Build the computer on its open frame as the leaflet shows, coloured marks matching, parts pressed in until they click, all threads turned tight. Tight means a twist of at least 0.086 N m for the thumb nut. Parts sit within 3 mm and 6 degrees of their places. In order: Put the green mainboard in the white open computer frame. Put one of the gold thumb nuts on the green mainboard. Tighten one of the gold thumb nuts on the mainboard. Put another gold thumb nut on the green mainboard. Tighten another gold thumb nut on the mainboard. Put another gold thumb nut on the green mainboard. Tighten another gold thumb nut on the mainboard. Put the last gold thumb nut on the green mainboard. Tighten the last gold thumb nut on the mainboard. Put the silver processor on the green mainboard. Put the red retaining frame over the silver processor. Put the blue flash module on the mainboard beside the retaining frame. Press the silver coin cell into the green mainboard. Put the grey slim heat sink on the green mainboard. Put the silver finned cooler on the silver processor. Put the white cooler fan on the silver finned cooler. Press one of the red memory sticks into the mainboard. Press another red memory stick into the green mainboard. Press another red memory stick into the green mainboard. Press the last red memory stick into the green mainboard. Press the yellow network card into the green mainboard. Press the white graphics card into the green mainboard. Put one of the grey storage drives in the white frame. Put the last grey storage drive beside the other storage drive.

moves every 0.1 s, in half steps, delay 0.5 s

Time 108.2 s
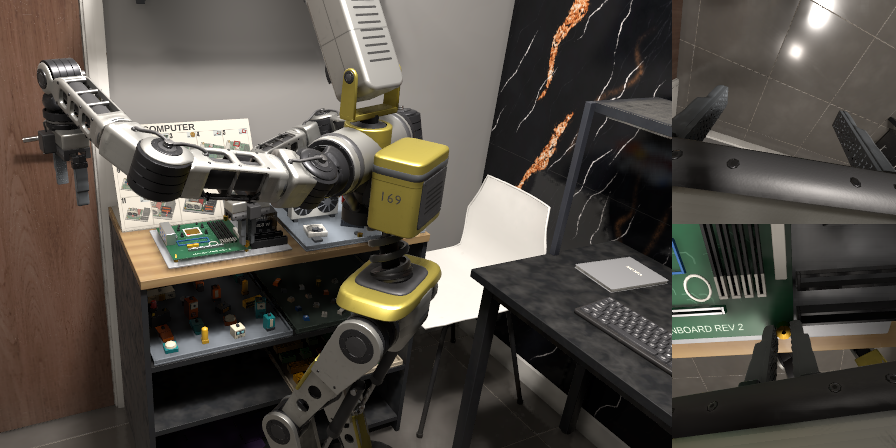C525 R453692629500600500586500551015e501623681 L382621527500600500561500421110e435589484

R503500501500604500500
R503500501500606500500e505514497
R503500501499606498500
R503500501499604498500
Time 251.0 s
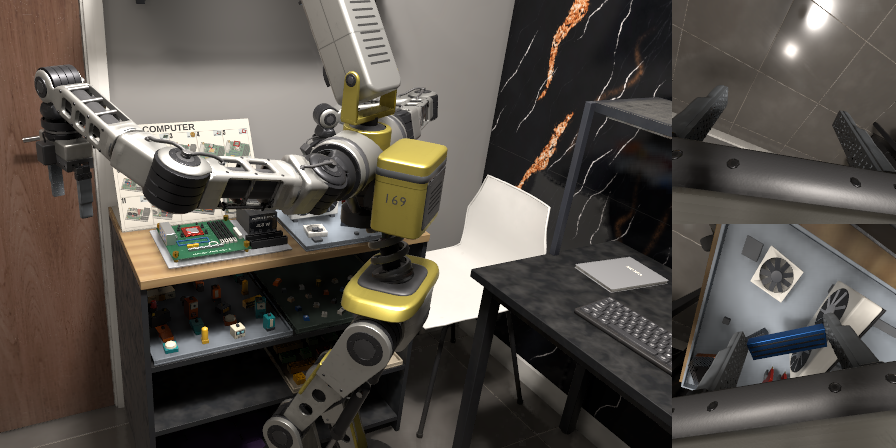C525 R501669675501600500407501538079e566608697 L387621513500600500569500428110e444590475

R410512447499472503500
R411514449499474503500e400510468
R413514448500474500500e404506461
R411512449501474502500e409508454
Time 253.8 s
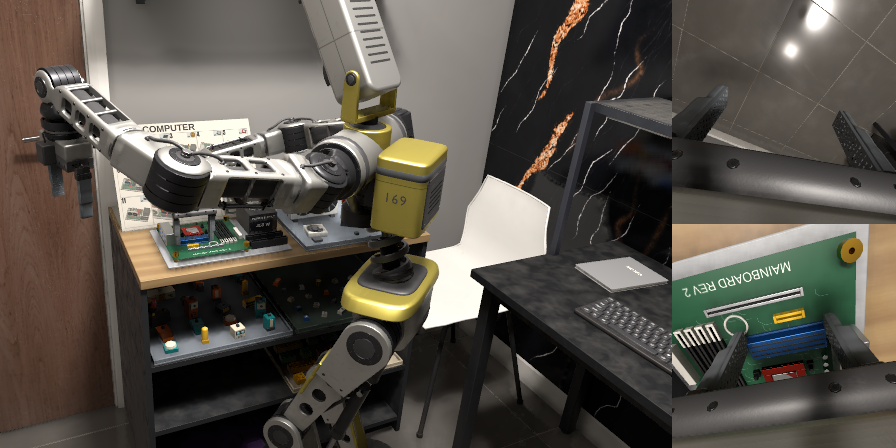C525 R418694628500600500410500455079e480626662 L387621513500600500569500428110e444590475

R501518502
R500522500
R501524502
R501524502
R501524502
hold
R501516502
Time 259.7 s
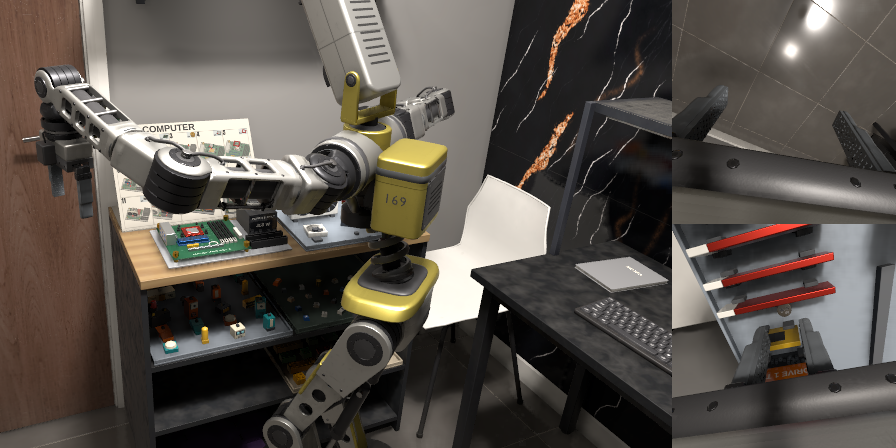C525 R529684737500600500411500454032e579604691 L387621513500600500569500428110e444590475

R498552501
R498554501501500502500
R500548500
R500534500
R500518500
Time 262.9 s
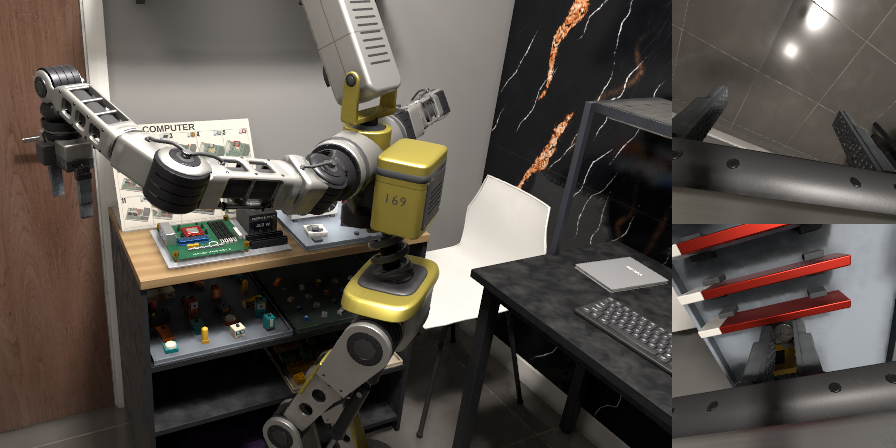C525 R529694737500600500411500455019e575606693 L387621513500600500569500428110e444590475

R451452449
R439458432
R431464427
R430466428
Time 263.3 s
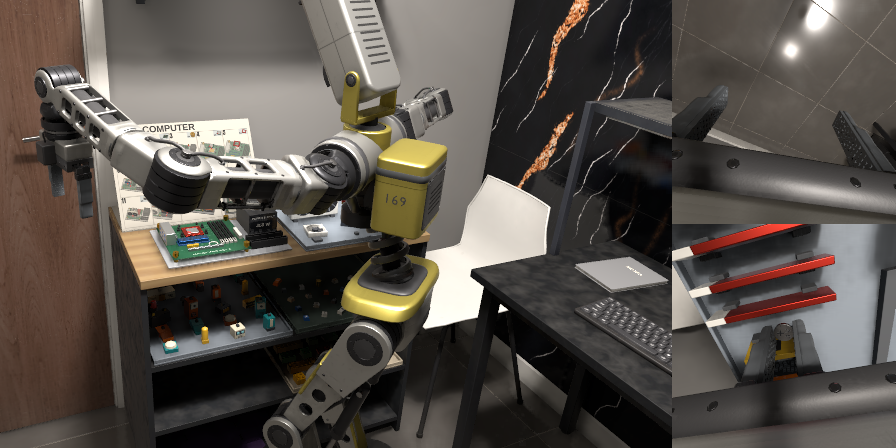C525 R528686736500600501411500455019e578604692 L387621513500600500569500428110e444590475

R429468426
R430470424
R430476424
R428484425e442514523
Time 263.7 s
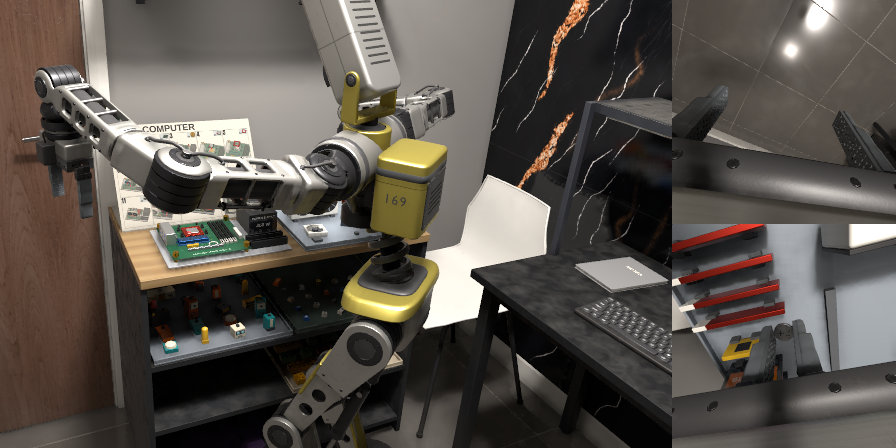C525 R518677726500600501411500455019e579603691 L387621513500600500569500428110e444590475

R427494423e433508523 Le502496499
R426500421
R427498423
R428502420
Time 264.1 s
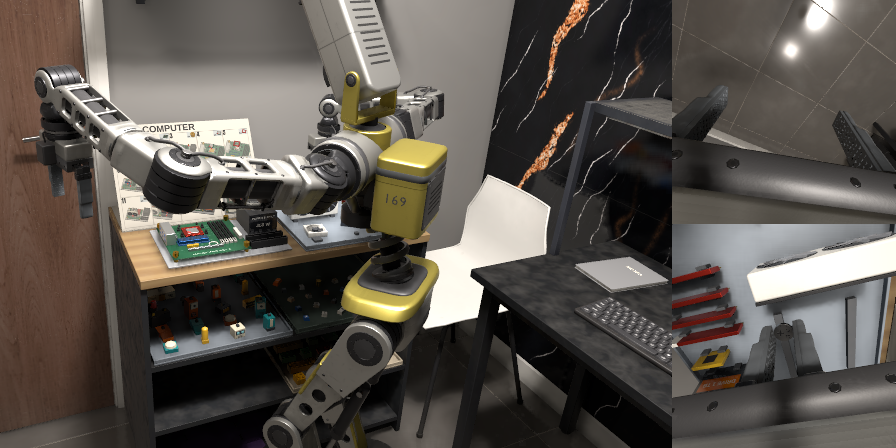C525 R503670709500600501411500455019e573605694 L387621513500600500569500428110e444590475

R426506421
R427512423
R428516425e402514492
R428520425e400514484
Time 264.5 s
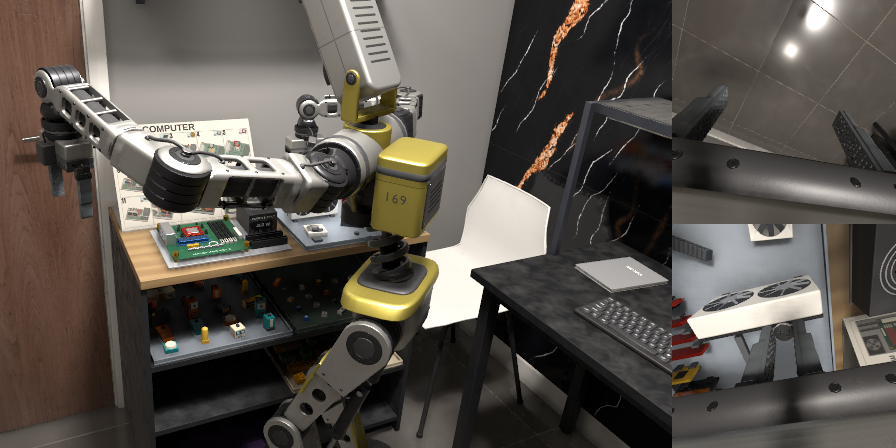C525 R485668690500600501411500454019e558608699 L387621513500600500569500428110e444590475

R428522425e401516477
R429524422e404516470
R428524425
R429526426
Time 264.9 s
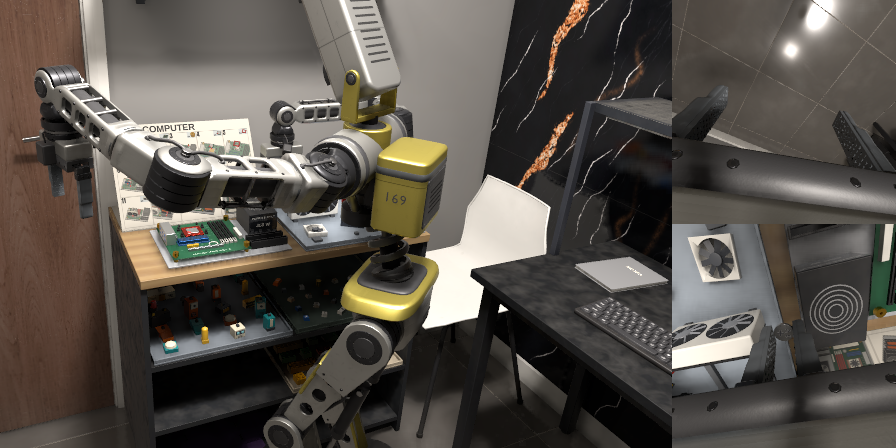C525 R469669672500600501411501455019e538612700 L387621513500600500569500428110e444590475

R431532425
R433536426500502500500
R436540432
R442544440
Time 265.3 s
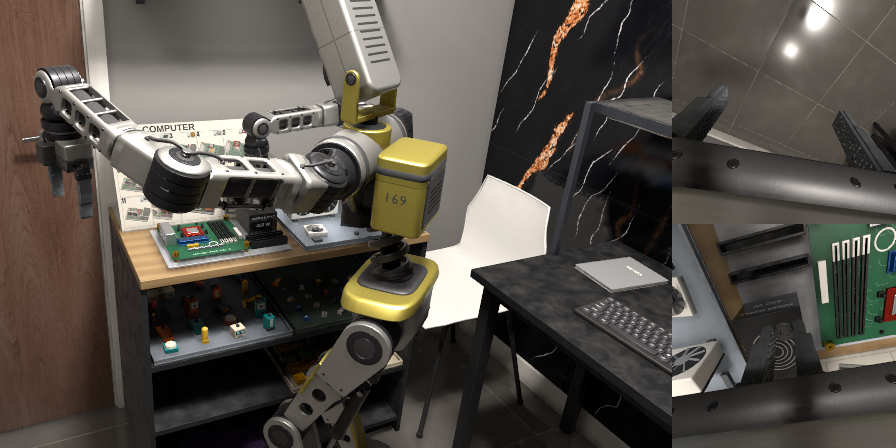C525 R453674655500600500411501455019e516615695 L387621513500600500569500428110e444590475

R459546458
R477540476e479514472
R491524491
hold
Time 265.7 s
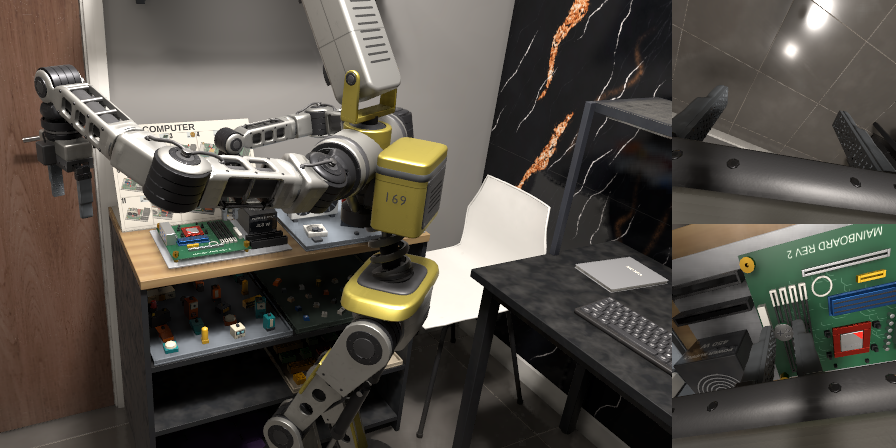C525 R438682639501600501411501455019e497620684 L387621513500600500569500428110e444590475

hold
hold
R500510500
R500518500498500501500
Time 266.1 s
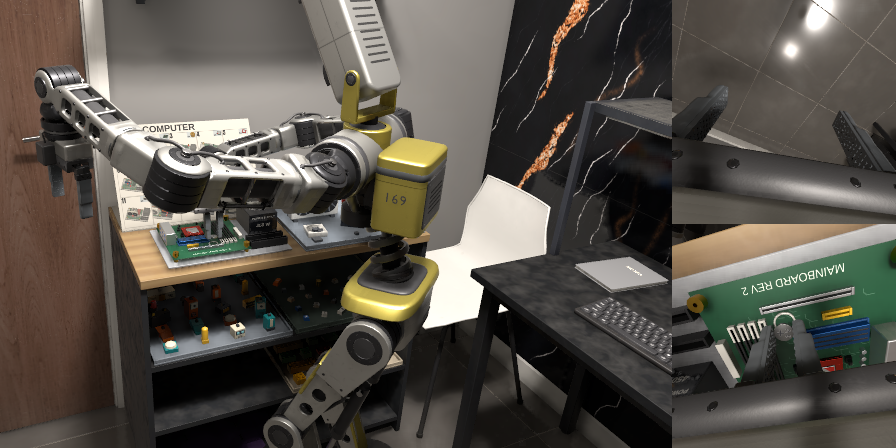C525 R430690631501600501411501455019e487625673 L387621513500600500569500428110e444590475

R500518500
R501512502
R500508500
R500502500
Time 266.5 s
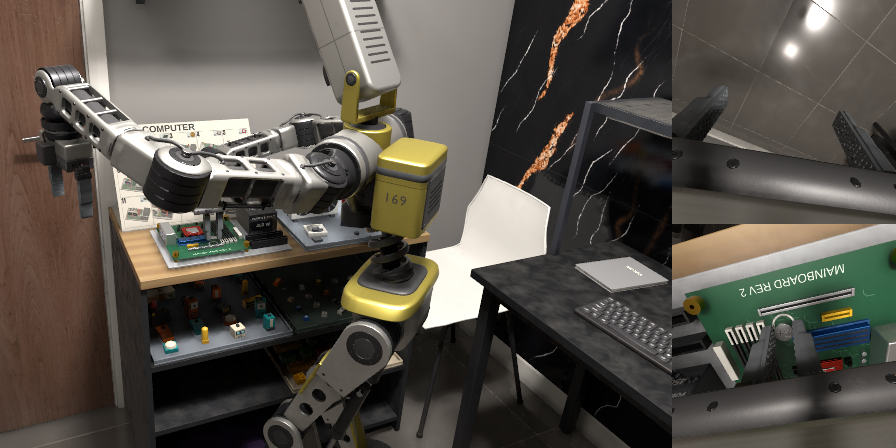C525 R430691630500600500411500455019e487625673 L387621513500600500569500428110e444590475

hold
hold
R500500500500500500510
R497500499500500500503
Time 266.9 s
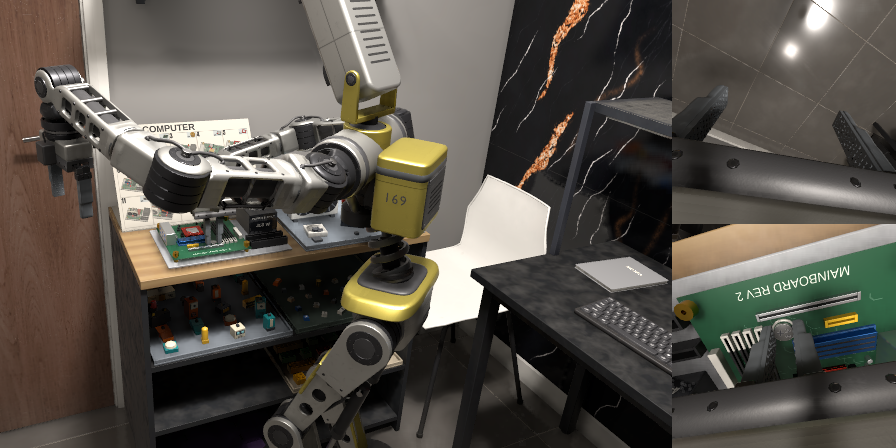C525 R430695630500600500411500455019e488627672 L387621513500600500569500428110e444590475

R504492503
R504484503
R501486502
R500492500
hold
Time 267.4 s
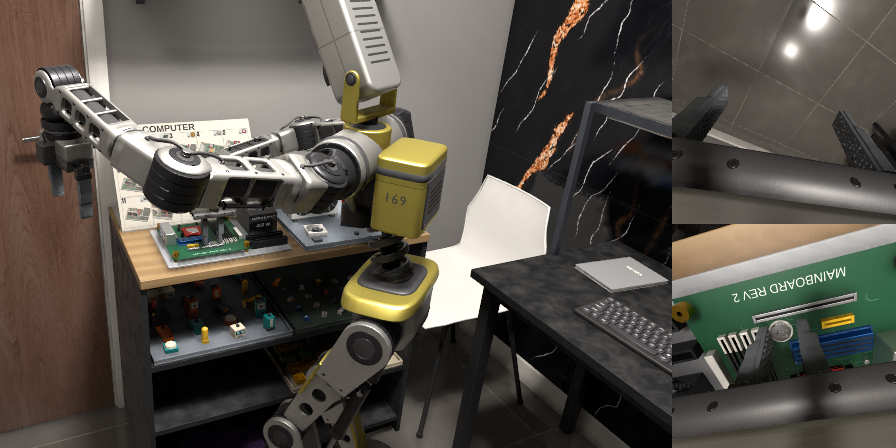C525 R429695630499600499411499455028e487627672 L387621513500600500569500428110e444590475

hold
R502500499500500500497
hold
R500500500500500500497
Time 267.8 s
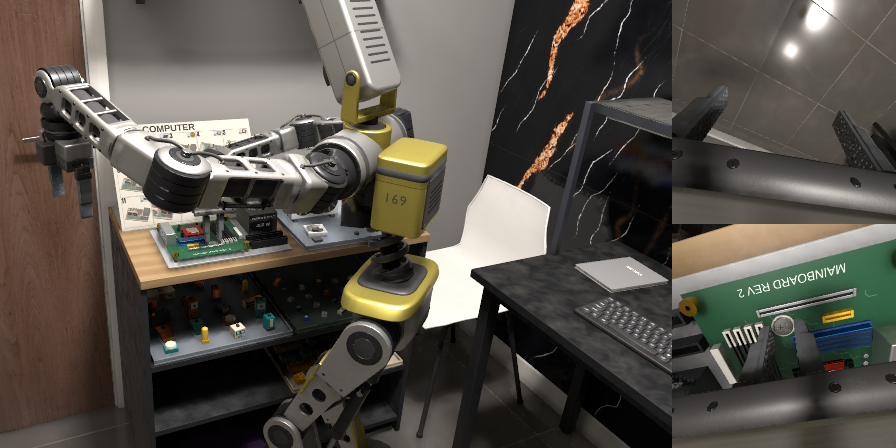C525 R430692631500600500411500455022e488626673 L387621513500600500569500428110e444590475

hold
R500500500500500500497
hold
R500500500500500500497
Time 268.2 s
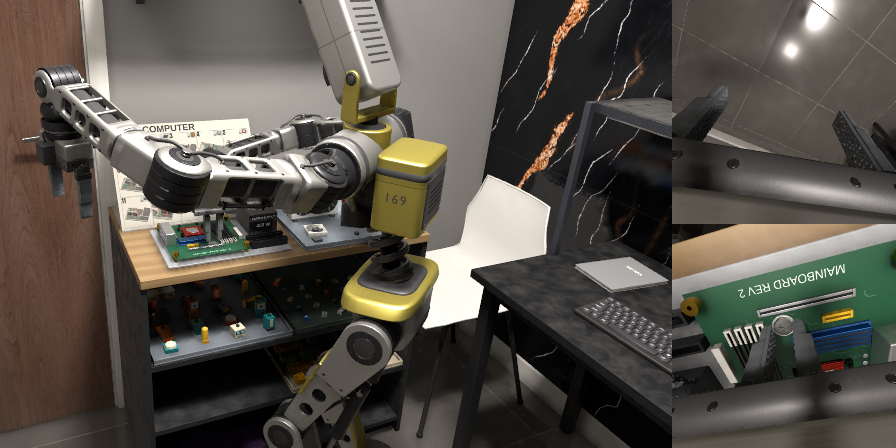C525 R430692630500600500411500455019e488626673 L387621513500600500569500428110e444590475

hold
R500500500500500500497
hold
R500500500500500500497
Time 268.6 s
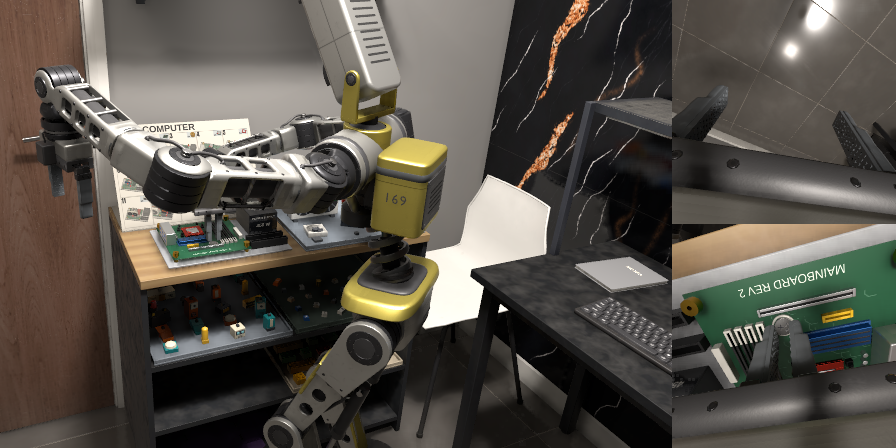C525 R430692630500600500411500455013e488626673 L387621513500600500569500428110e444590475

hold
R500502500
R500506500
R500510500
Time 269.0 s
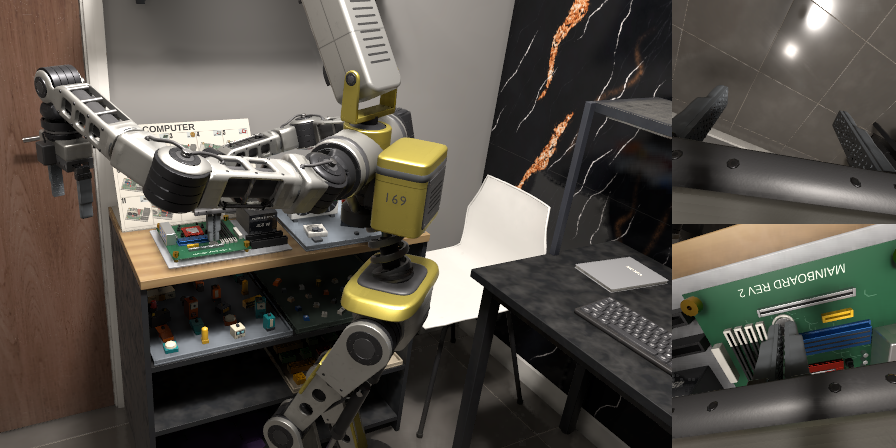C525 R430692631500600500410500455004e488626673 L387621513500600500569500428110e444590475

R500512500
R500510500
hold
hold
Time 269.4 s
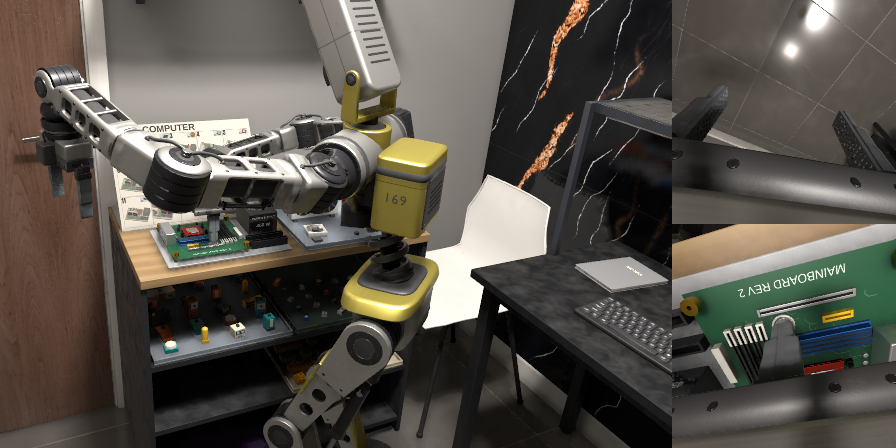C525 R430692631500600500410500455000e488626673 L387621513500600500569500428110e444590475

R500508500
R500512500
R500518500
R500522500
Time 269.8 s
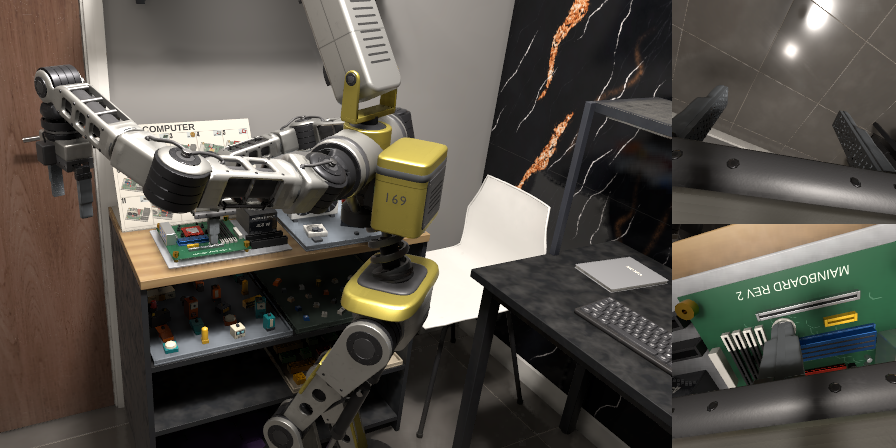C525 R430694631500600500411500455000e488627673 L387621513500600500569500428110e444590475

R500524500
R500526500
hold
R500524500
R500518500
R500512500
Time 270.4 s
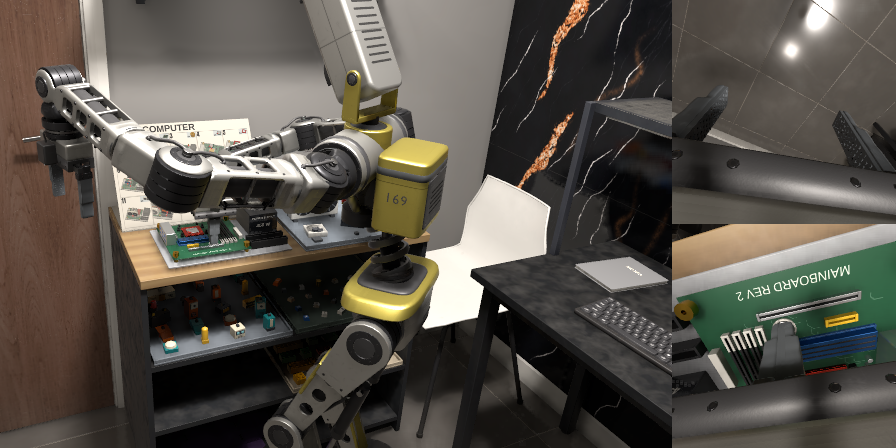C525 R430694631499600500410499455000e488627672 L388621513500600500569500428110e444590475

R500506500
R500502500
R500500500
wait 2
R506476504500498500500
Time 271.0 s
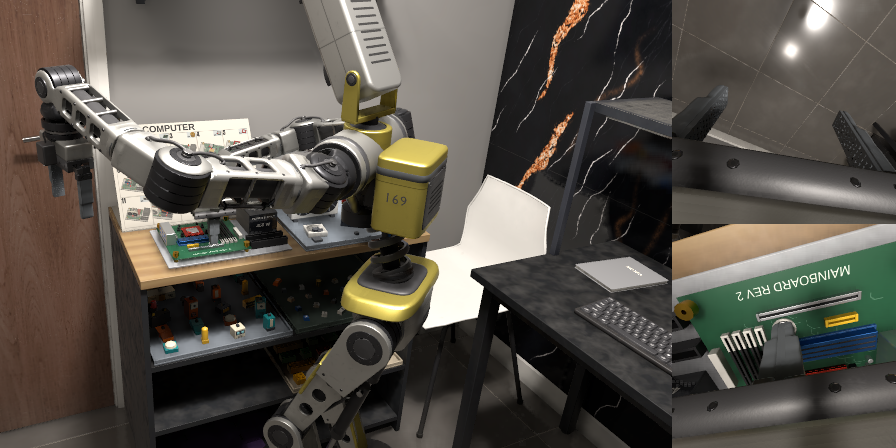C525 R430694631500600500410500455000e488627672 L387621513500600500569500428110e444590475

R515454508500494500500e508470521
R535450520500488500500
R557460532500482500500
R575468541500478500500
R589474547499474498500
R593478551499472498500
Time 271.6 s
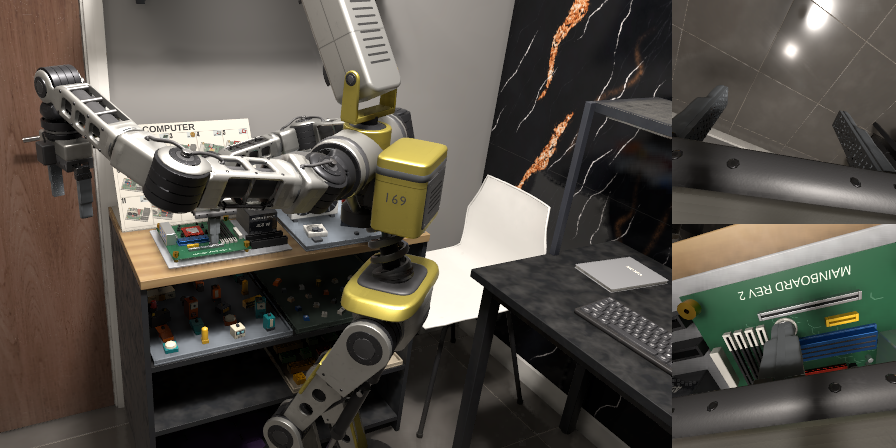C525 R431693631500600500411500455000e488627673 L387621513500600500569500428110e444590475

R593480551500472500507
R595486550502472499500
R595494550501470497507
R596504552499470498500
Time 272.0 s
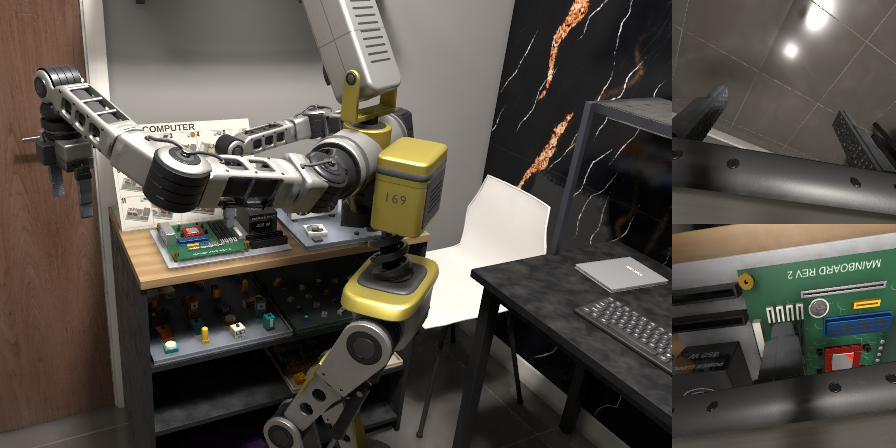C525 R442683637499600500417499444000e497621684 L387621513500600500569500428110e444590475

R596510552499472498507
R596512552501472497500
R595514550501470497507
R595514550500472500500
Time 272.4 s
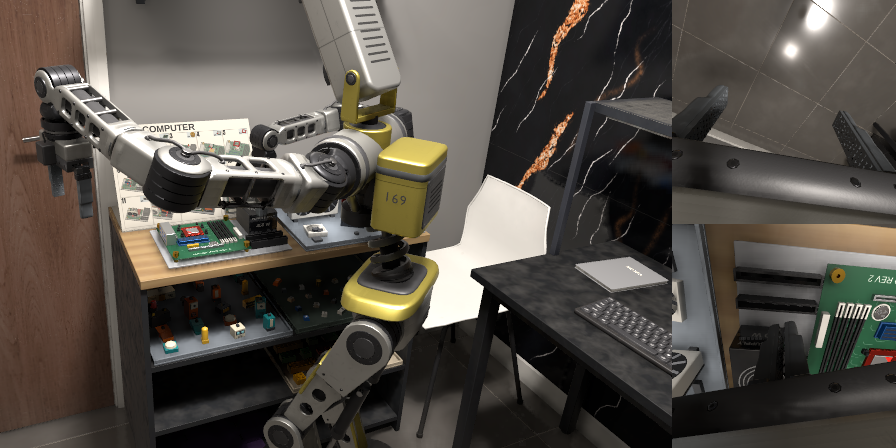C525 R463679648499600500431499428004e518617696 L387621513500600500569500428110e444590475

R595514550500472500500
R593514551502472499500
R593516551501472497500
R591518550499472498500e601468451
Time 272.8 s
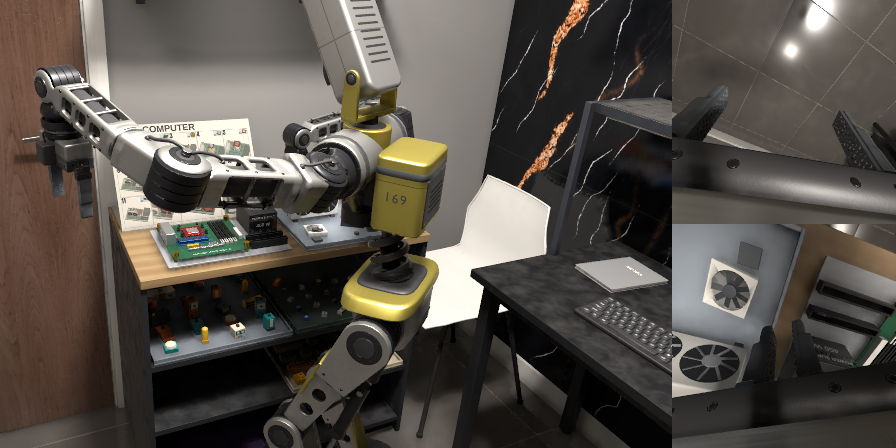C525 R481680659500600499446499416018e543614700 L387621513500600500569500428110e444590475

R584520547500474500500
R567518535500478500500
R548514525502484499500
R525508514
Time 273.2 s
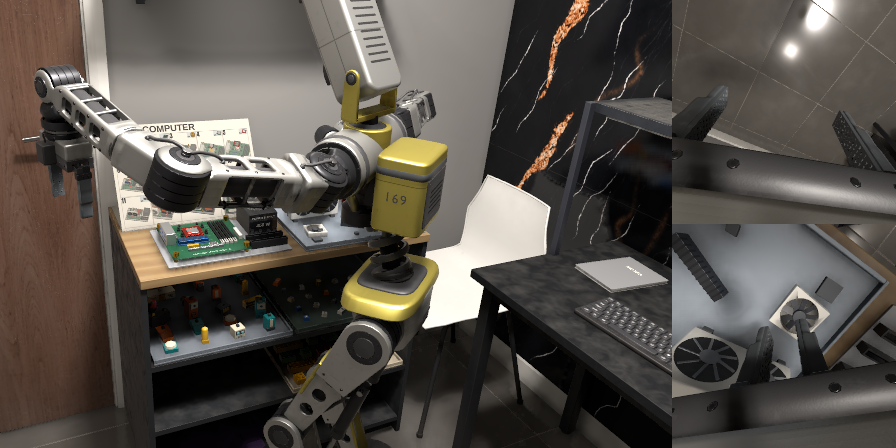C525 R505683671500600500468500405025e570607696 L387621513500600500569500428110e444590475

hold
R500500500499500498500
hold
R500500500500500500500
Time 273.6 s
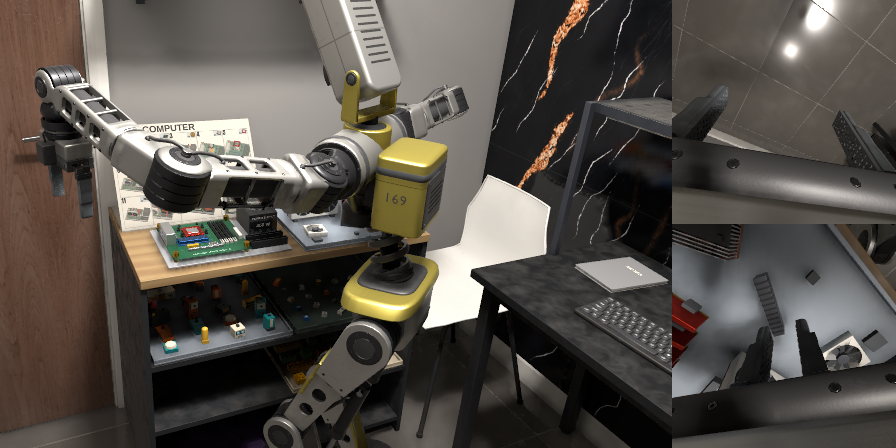C525 R523687681500600500487500401025e588601685 L387621513500600500569500428110e444590475

R500504500
R497520499
R497536499501502502500
R497540499
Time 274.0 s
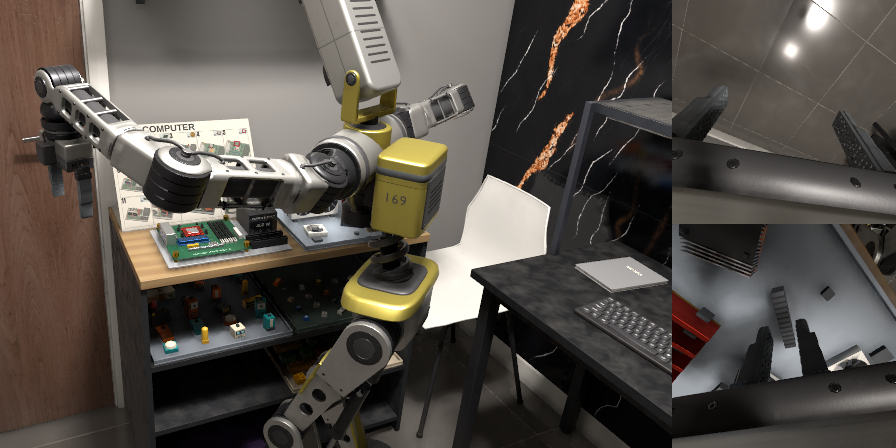C525 R526688683500600500491500400025e590599683 L387621513500600500569500428110e444590475

R500534500
R500518500
hold
R500500500
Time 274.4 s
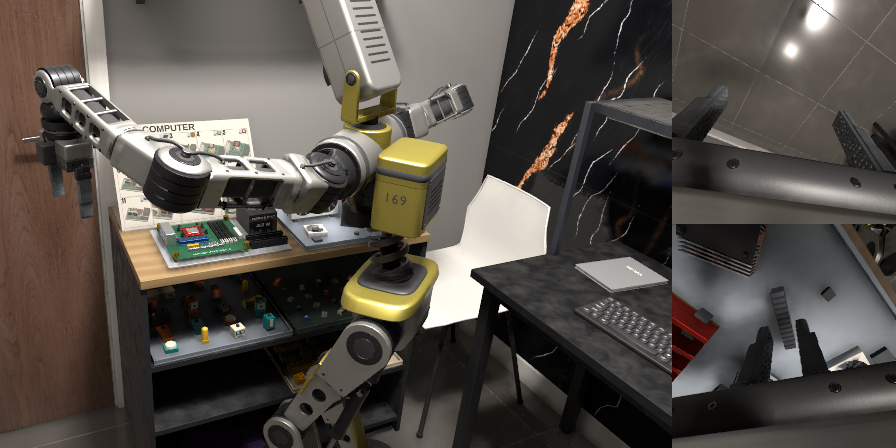C525 R526690683500600500491500400025e589600684 L387621513500600500569500428110e444590475

hold
R500500500500500500475
hold
hold
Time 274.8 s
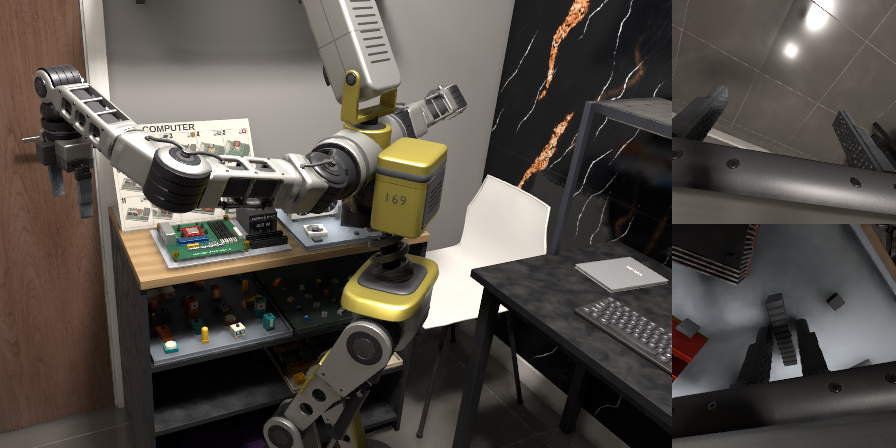C525 R526697683500600500490500401025e585601687 L387621513500600500569500428110e444590475

hold
R500498500
R500490500
R500480500
R500476500
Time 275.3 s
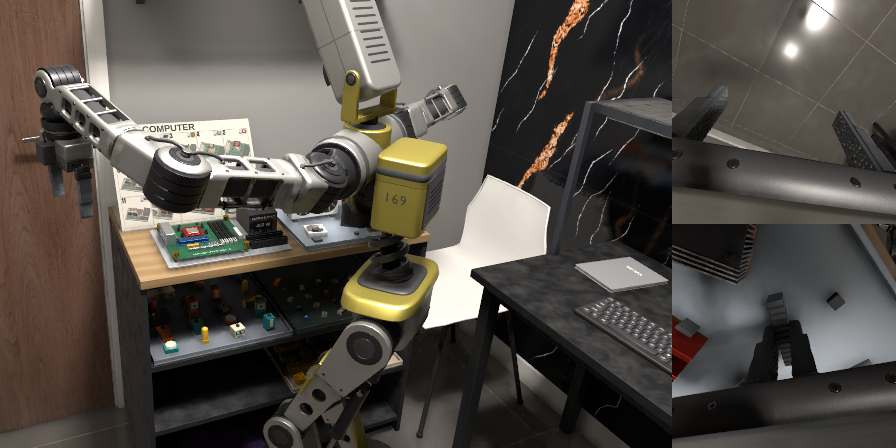C525 R526697683500600500490500401013e585601687 L387621513500600500569500428110e444590475

R500480500
R500488500
R500496500
hold
hold
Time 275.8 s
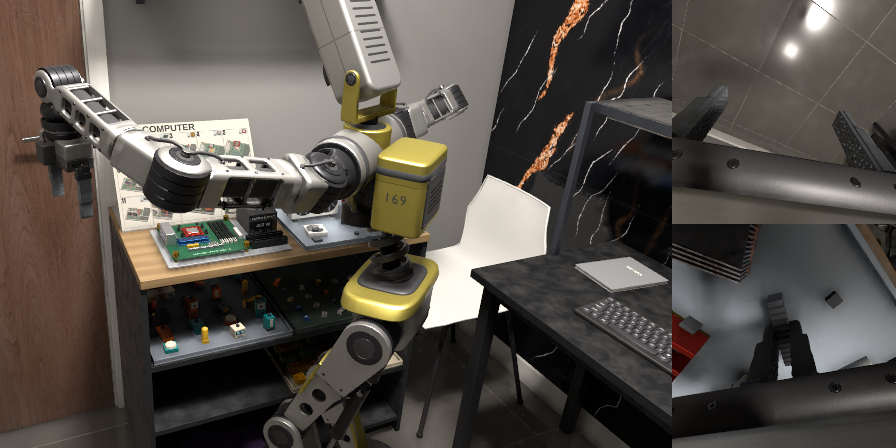C525 R526695683500600501490500401013e586600686 L387621513500600500569500428110e444590475

R478490496500498500500
R450478490500494500500
R427468485499490498500
R414462481499488498500
